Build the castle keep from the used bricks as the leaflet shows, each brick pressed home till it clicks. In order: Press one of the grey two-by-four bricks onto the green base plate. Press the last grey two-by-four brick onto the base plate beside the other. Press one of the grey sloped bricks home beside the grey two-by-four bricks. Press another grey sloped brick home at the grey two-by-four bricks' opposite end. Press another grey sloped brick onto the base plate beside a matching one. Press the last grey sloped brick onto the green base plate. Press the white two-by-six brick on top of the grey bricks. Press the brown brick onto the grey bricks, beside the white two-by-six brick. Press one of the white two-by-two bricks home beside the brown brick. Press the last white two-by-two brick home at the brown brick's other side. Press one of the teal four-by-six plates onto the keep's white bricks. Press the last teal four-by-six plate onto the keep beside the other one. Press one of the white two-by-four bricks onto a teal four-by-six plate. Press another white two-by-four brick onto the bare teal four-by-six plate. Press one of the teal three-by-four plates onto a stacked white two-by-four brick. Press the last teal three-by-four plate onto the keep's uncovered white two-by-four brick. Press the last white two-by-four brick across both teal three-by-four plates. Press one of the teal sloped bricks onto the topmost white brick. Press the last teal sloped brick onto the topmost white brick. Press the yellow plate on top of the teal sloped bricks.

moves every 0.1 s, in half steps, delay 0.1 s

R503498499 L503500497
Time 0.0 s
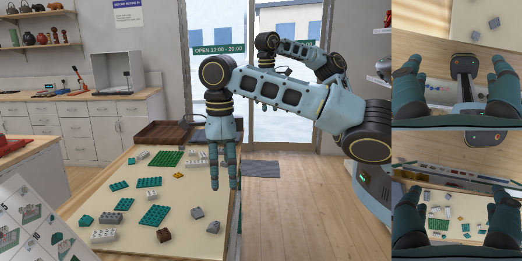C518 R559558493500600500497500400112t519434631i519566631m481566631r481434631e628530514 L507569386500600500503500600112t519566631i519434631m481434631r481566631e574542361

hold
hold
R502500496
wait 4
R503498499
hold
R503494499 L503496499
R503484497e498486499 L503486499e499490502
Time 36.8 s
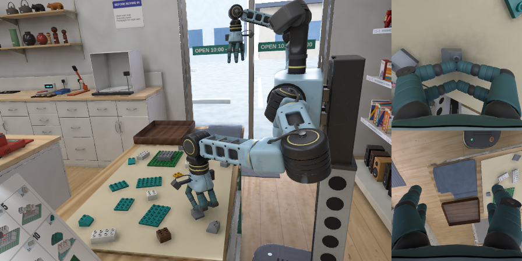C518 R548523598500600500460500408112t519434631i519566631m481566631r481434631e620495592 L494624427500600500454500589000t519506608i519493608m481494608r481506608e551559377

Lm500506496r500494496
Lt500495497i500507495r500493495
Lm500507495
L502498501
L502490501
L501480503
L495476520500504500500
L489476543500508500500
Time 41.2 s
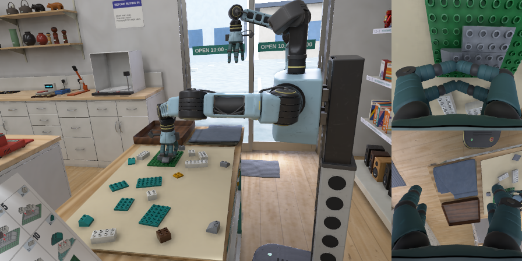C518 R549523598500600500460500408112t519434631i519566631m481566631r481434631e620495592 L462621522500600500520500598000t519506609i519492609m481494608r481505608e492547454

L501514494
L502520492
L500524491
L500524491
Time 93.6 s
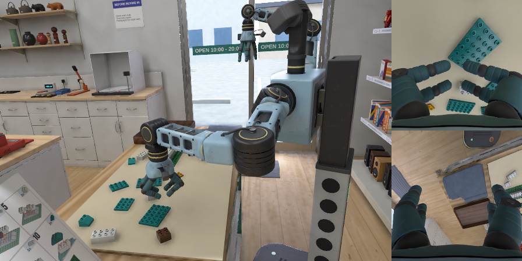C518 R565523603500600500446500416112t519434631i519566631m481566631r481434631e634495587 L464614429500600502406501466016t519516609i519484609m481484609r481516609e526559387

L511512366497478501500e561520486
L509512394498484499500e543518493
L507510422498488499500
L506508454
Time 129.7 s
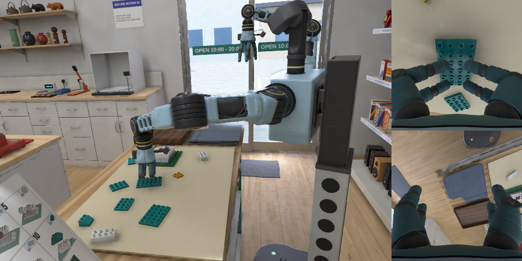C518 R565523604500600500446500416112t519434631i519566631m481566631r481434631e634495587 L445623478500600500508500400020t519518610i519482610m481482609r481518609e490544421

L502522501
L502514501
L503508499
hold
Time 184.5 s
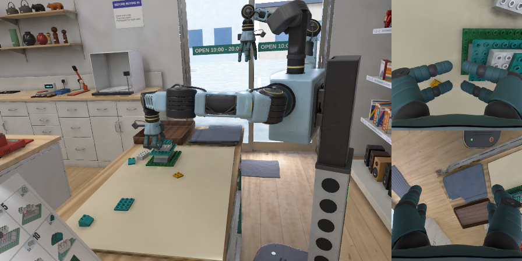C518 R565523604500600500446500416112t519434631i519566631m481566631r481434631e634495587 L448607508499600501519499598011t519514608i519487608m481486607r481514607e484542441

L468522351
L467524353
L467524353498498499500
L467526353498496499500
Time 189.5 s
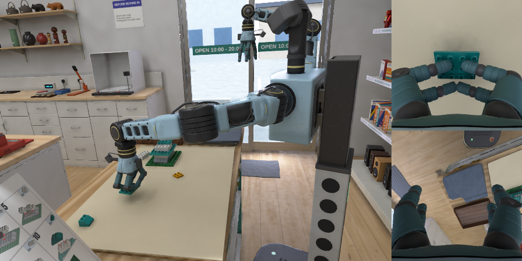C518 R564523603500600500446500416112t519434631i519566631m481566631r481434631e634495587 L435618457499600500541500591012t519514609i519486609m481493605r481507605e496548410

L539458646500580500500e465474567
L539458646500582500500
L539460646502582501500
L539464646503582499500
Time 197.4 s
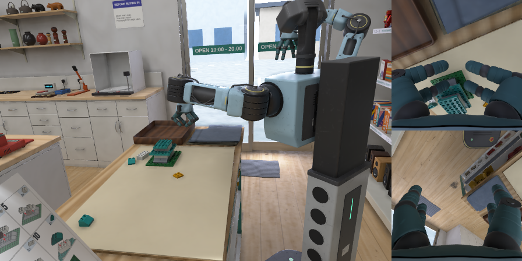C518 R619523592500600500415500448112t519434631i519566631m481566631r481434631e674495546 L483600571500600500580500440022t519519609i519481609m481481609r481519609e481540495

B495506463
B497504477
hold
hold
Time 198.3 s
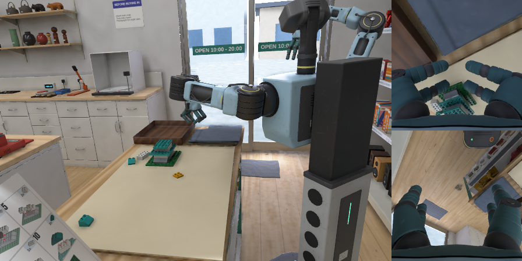C518 R626523588500600500411500455112t519434631i519566631m481566631r481434631e678495538 L490600577500600500575500434022t519519609i519481609m481481609r481519609e482540501

L453504467500458500500t500499500i500502500m500502500r500499500
L437504455500442500500t500497498i500504498m500504498r500496498
L423506447500430500500t500499500i500501500m500501500r500499500
L416506444500422500500t500497499i500504498m500504498r500496498
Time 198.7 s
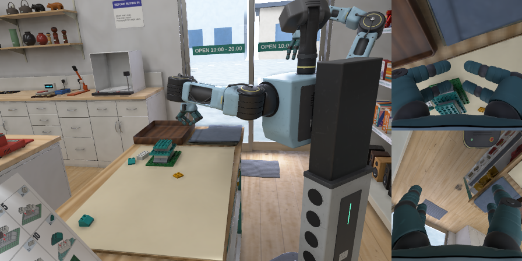C518 R626523588500600500411500455112t519434631i519566631m481566631r481434631e678495538 L483601573500600500588500452017t519517608i519484608m481484608r481517608e479540496

L413508440500418500500t500500501i500500501m500500501r500500501
L413508440500418500500i500498502m500498502r500501502
L413508440500418500500
L413506440500418500500
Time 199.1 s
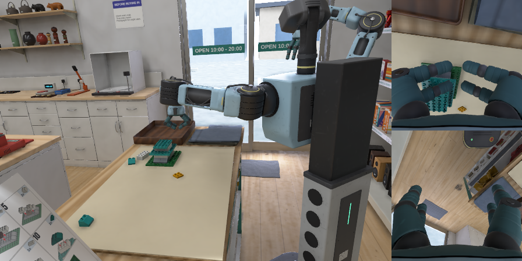C518 R626523588500600500411500455112t519434631i519566631m481566631r481434631e678495538 L468602563500600500600500499014t519516608i519486608m481486608r481515608e474541487

L413506440499418502500
L413506440497418501500t500500501e491502467
L412506442498418499500e494502471
L412506442500418500500e494502475
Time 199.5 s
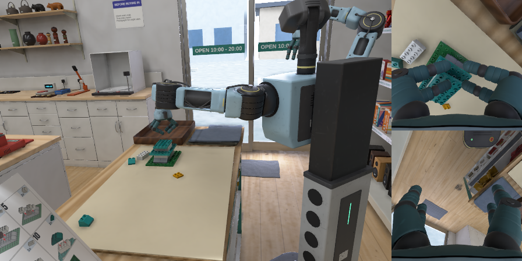C518 R626523588500600500411500455112t519434631i519566631m481566631r481434631e678495538 L452603553500600500588500548016t519516609i519484609m481484609r481516609e471542479

L418506444499422502500
L427510449499430502500
L443524461499446502500
L461542471499462502500
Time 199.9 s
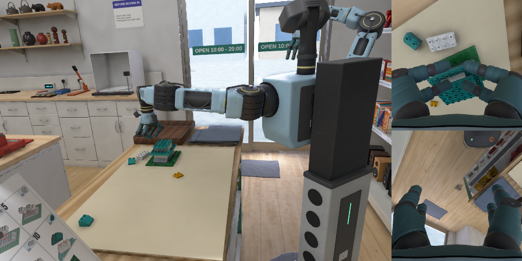C518 R626523588500600500411500455112t519434631i519566631m481566631r481434631e678495538 L437605543501600500556500583016t519516609i519484609m481484609r481516609e470543474

L477558483499478502500
L491564491
L499546497
hold
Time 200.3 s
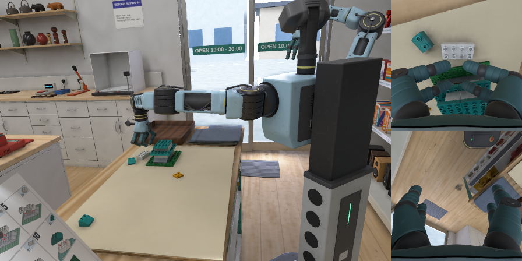C518 R626523588500600500411500455112t519434631i519566631m481566631r481434631e678495538 L432614540501600500540500592016t519516609i519484609m481484609r481516609e470547475

hold
L503500499
hold
hold
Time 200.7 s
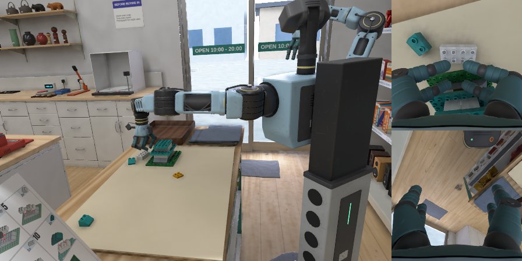C518 R626523588500600500411500455112t519434631i519566631m481566631r481434631e678495538 L432617540500600500540500592016t519516609i519484609m481484609r481516609e470548475

L502508501
L504518502
L504526500
L503526499
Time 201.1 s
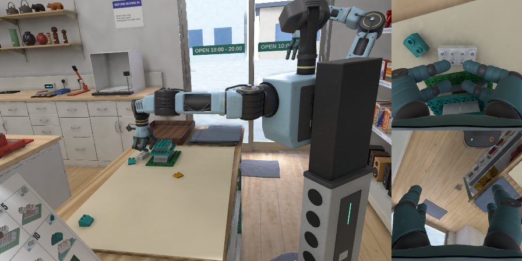C518 R626523588500600500411500455112t519434631i519566631m481566631r481434631e678495538 L432619540500600500540500592016t519516609i519484609m481484609r481516609e470548475

L503522499
L503516499
L503508499
hold
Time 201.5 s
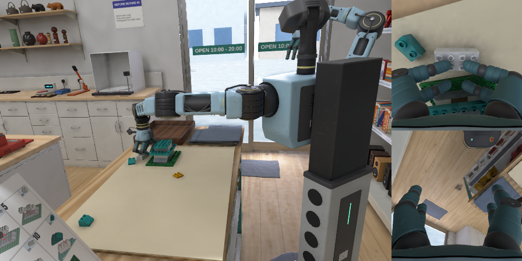C518 R626523588500600500411500455112t519434631i519566631m481566631r481434631e678495538 L432623540500600500540500592016t519516609i519484609m481484609r481516609e470550476

hold
Lt500495500i500505500m500505500r500495500
hold
Lt500495500i500505500m500505500r500495500
Lt500499499i500503498m500501499r500499499
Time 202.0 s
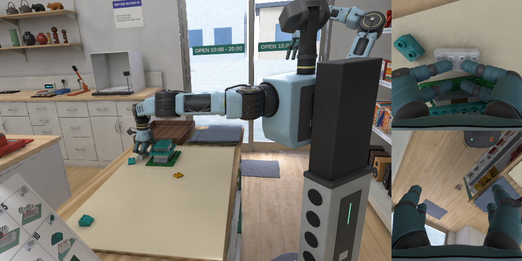C518 R626523588500600500411500455112t519434631i519566631m481566631r481434631e678495538 L432623540500600500540500592012t519513610i519485610m481487609r481512609e470550476

Lt500497496i500506495m500503497r500497497
Lt500495495i500509493m500505495r500495495
hold
Lt500493496i500509494m500504497r500496497
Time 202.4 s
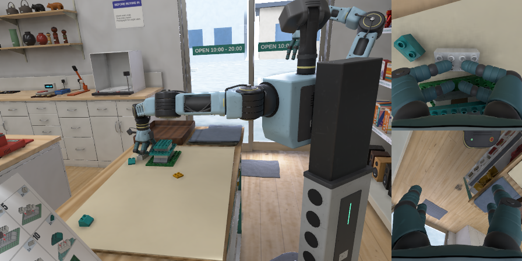C518 R626523588500600500411500455112t519434631i519566631m481566631r481434631e678495538 L432623540500600500540500592012t519514609i519486609m481491606r481508606e470550476

Lr500498499
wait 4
L503500499
hold
hold
L503490499
L503478499
L501454498
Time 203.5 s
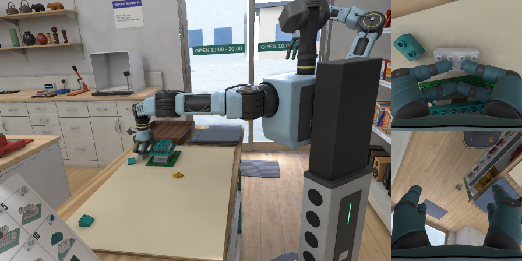C518 R626523588500600500411500455112t519434631i519566631m481566631r481434631e678495538 L432623540500600500540500592012t519514609i519486609m481493605r481507605e470550476

L501436498
L501424498
L505426498
L518440495500496500500
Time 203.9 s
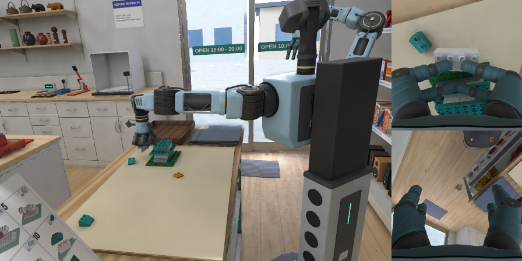C518 R626523588500600500411500455112t519434631i519566631m481566631r481434631e678495538 L432612540500600500540500592012t519513609i519485610m481493605r481507605e470547474

L534454489500492500500
L563456483500486500500e497476454
L587452474500480500500e496480441
L605462469500476500500
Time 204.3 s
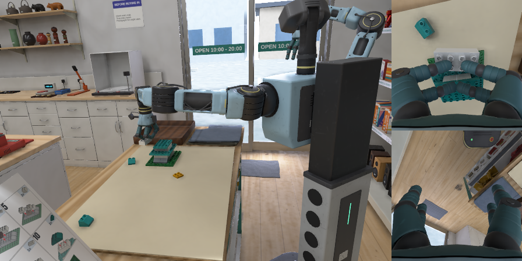C518 R626523588500600500411500455112t519434631i519566631m481566631r481434631e678495538 L439603539499600501535500594012t519513609i519485610m481493605r481507605e469543469

L606480470500476500500
L588496477499480497500
L562506485499486497500
L535510492
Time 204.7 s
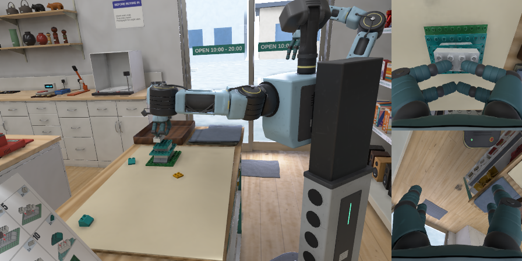C518 R626523588500600500411500455112t519434631i519566631m481566631r481434631e678495538 L456600534498600501522500598012t519513609i519485610m481493605r481507605e469542458

L516512494
L506508496
hold
hold
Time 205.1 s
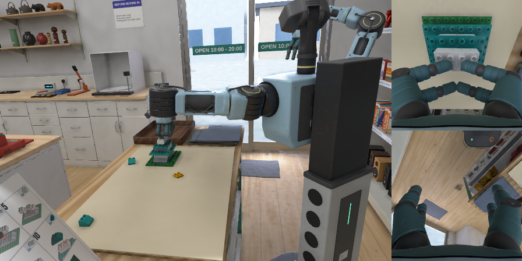C518 R626523588500600500411500455112t519434631i519566631m481566631r481434631e678495538 L458602533499600500520500598012t519513609i519485610m481493605r481507605e469543457

hold
L502500501496498500500
L501502503494498499500
L499504502
L500506500497500501500
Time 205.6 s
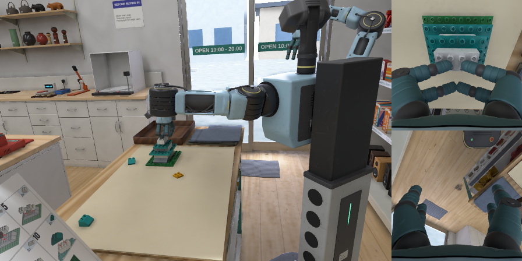C518 R626523588500600500411500455112t519434631i519566631m481566631r481434631e678495538 L458602533499600498519502598012t519513609i519485610m481493605r481507605e469543458

hold
L503504499502500501500
L501504498504500500500
L501506498507500499500
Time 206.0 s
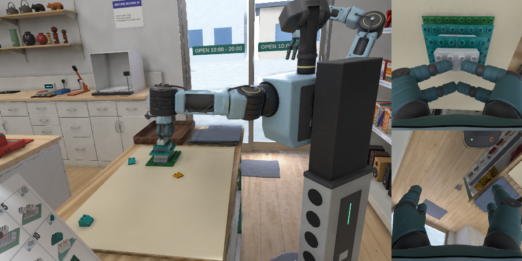C518 R626523588500600500411500455112t519434631i519566631m481566631r481434631e678495538 L458603534499600497519503598012t519513609i519485610m481493605r481507605e469543459

L501512498
L502516496
L502522496
L502526496
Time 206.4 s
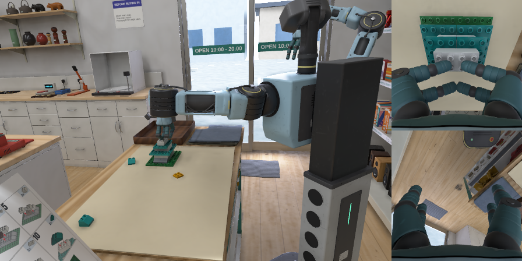C518 R627523588500600500411500455112t519434631i519566631m481566631r481434631e678495538 L458604534499600501519499598012t519513609i519485609m481493605r481507605e469543458

L500530496
L500530496
hold
hold
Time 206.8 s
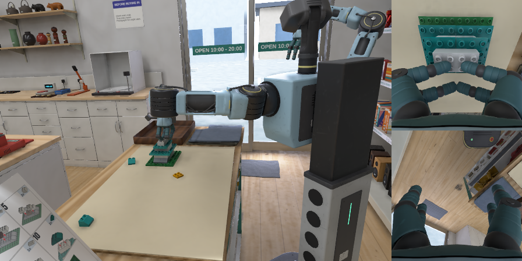C518 R627523588500600500411500455112t519434631i519566631m481566631r481434631e678495538 L458605534498600502519499598012t519513607i519485607m481493605r481507605e469544458

hold
L502512496
L502498496t500496499i500508498m500501500r500499500
L502496496t500499499i500503499
Lt500501499i500499499m500499500r500501500
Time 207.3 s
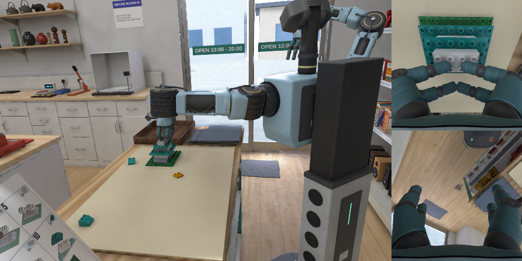C518 R626523588500600500411500455112t519434631i519566631m481566631r481434631e678495538 L458605534498600501519499598012t519513607i519485607m481493605r481507605e469544458

Lt500502499i500498499m500498500r500502500
hold
Li500499500m500496500r500504500
L501496498t500503501i500497501m500492502r500509502
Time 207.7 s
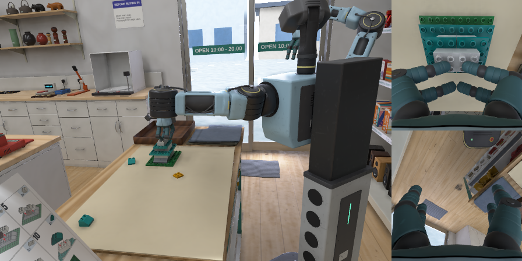C518 R626523588500600500411500455112t519434631i519566631m481566631r481434631e678495538 L458605533499600500519500598015t519515607i519484607m481491605r481508605e469544457

hold
L501492498
L503490499
L503488499t500501501i500500501m500498501
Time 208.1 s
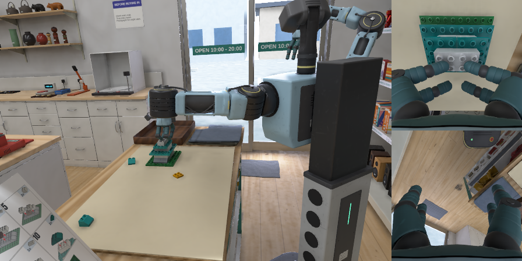C518 R626523588500600500411500455112t519434631i519566631m481566631r481434631e678495538 L458604533500600500519500598020t519517608i519481607m481485607r481516607e469544457

L503490499t500501501i500500501m500498501r500502501
Lt500501501i500500501m500497501r500502502
Lt500501501m500498501r500502502
Lm500498501
